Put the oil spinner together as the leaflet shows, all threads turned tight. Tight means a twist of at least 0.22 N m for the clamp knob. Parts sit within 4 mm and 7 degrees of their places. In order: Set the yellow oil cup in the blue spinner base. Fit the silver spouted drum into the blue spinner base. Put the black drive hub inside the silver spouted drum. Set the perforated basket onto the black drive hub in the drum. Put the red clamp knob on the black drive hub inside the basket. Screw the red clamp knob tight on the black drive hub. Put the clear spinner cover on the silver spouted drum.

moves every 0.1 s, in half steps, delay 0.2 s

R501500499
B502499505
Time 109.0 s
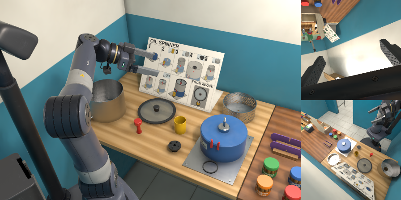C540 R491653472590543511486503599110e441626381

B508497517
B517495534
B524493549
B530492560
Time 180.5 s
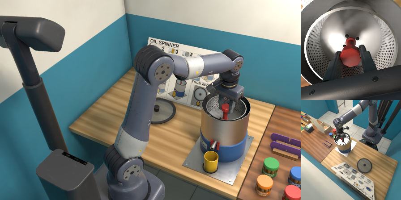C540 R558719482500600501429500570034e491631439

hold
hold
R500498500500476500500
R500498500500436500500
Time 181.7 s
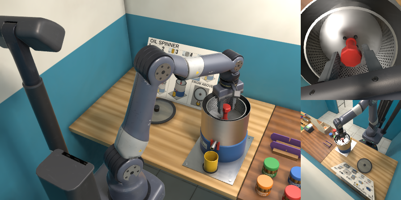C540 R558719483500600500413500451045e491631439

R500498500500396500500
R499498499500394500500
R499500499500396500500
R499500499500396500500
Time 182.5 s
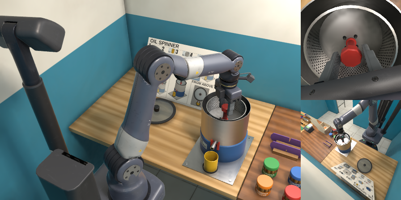C540 R558719483500600501549501413045e491631439

R499498499499396499500
R500500500499396499500
R500500500500396500500
R499500499500396500500
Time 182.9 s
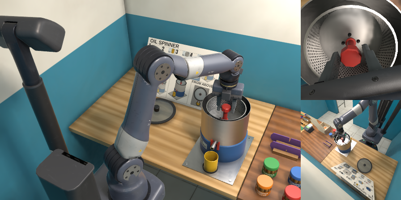C540 R558719482500600501596500473045e491631439

R499498499500396500500
R499498499500394500500
R500500500500394500500
R500500500500396500500
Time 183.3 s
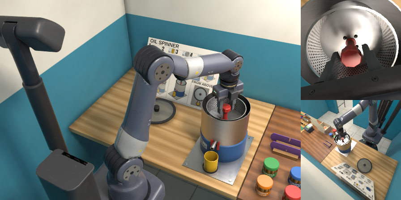C540 R558719482500600501587499549045e491631439

R500498500499394499500
R499498499499394499500
R499500499500418500500
R500500497500460500500
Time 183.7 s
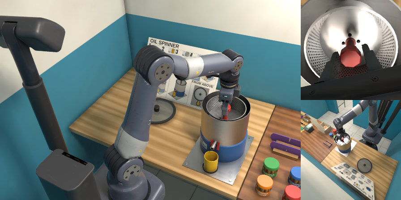C540 R558719483500600500527499596045e491631439

hold
hold
R499498499500502500460
R500498500500502500460
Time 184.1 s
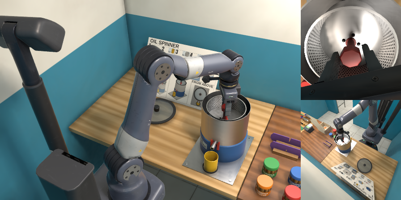C540 R558719482500600500499500600045e491631439

R500500500500500500461
hold
R500500500500508500500
R500500500500544500500
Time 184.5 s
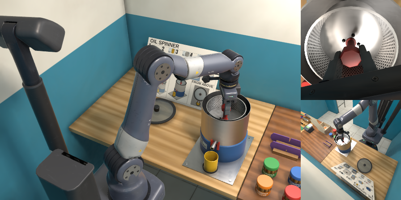C540 R558719482500600500500500600034e491631439

R500500500500582500500
R500500500500602500500
R500500500501606499500
R500500500501604499500
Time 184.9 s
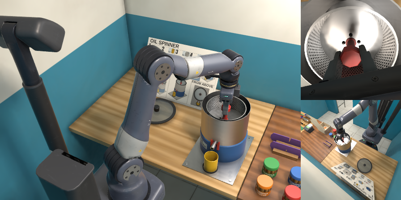C540 R558719482500600500540500592034e491631439

R500500500501606499500
R500500500501606499500
R500500500501606499500
R500500500501606499500
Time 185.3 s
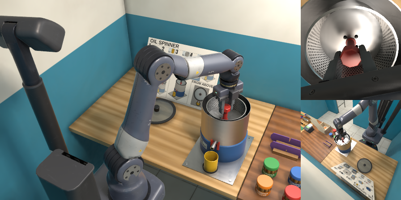C540 R558719482500600500593500537034e491631439

R500500500501606499500
R500500500501606499500
R500500500501604499500
R500500500501606499500
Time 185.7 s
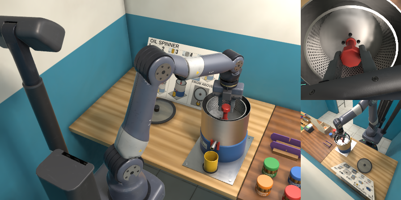C540 R558719482500600500592501460034e491631439

R500500500501606499500
R500500500500606497500
R500500500500604497500
R500500500500606497500
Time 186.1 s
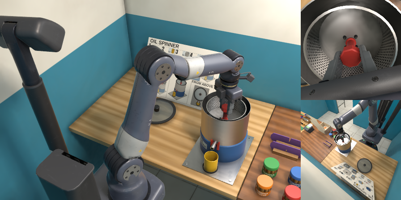C540 R558719482499600501537501407034e491631439

R500500500500606497500
R499500499499606499500
R499500499499604499500
R499500499499604499500
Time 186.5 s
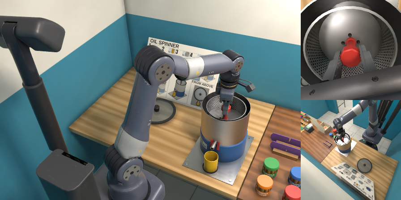C540 R558719482500600501460501409034e491631439

R500500500499604499500
R500500500499606499500
R500500500499606499500
R500500500500606500500
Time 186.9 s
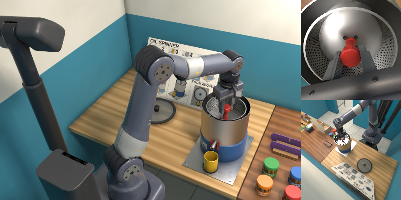C540 R558719482500600501407500463034e491631439

R500500500500606500500
R500500500500604500500
R500500500500598500500
R500500500500562500500
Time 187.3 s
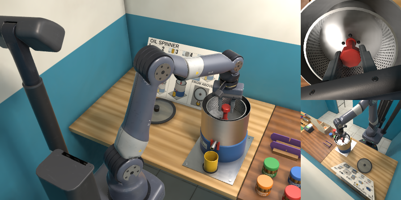C540 R558719482500600501408500540034e491631439

R500500500500522500500
hold
hold
R500500500500500500511
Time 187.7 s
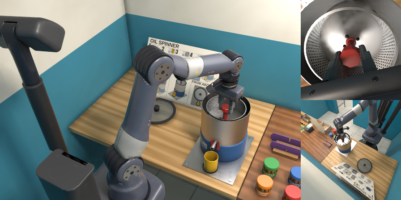C540 R558719482500600501429500570034e491631439

hold
hold
hold
R499498499500492500500
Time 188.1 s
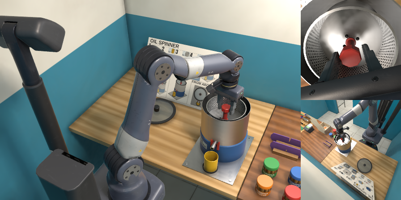C540 R558719483500600501429500571045e491631439

R499498499500456500500
R499498499500418500500
R499500499500400500500
R499500499500394500500
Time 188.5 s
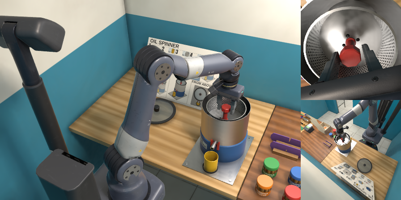C540 R558719483500600501415500553045e491631439

R500500497500396500500
R500498497500394500500
R500498500500394500500
R500500500500396500500
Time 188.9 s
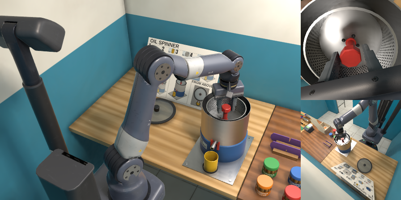C540 R558719482500600501402500478045e491631439

R499500499499394499500
R499500499499394499500
R500498500500396500500
R500498500500394500500
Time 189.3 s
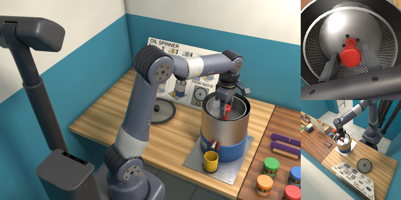C540 R558719482501600501446501416045e491631439

R499500499500396500500
R499500499500396500500
R500498497500396500500
R499498499500402500500
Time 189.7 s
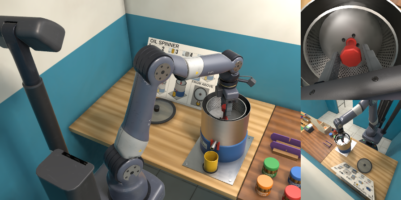C540 R558719482500600501522501402045e491631439

R500500500500436500500
R500500500
hold
hold
